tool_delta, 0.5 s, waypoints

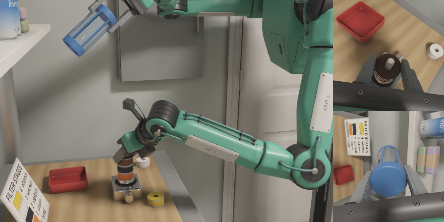R -153 37 928, -68 64 -37, -56 -77 -30, 56. L -120 415 981, -52 68 52, 70 0 71, 44. Camera 1387, 0 28 96, 100 1 0

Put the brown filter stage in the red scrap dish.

R500500500500500500490 L552498458500501500496
